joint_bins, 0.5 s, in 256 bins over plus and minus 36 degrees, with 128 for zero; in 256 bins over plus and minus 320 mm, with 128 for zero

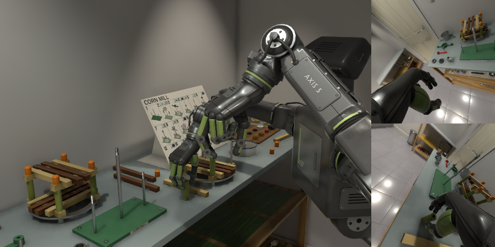R joints 99 52 -93 121 77 -59 34, 444 -113 60, -1 0 -100, 77 64 -1, 29, tips 15 24 124, 24 69 125, 6 69 125, -10 40 66, -22 39 60. L joints 126 62 -72 111 93 -109 53, 386 289 308, -1 1 -100, -100 -10 1, 33, tips 15 -23 125, 24 -71 125, 6 -71 125, -10 -40 66, -22 -39 59. Torso joints 261. Base. Camera 493 958 545, -5 -96 -26, -100 5 -2

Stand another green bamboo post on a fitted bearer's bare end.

125 128 127 128 124 130 130 45 128 130 128 128 126 128 128 126 128 128 128 128 128 128 128 128 128 128 128 128 128 128 88 128 128 128 128 128 128 128 128 128 128 128 128 128 128 128 128 128 128 128
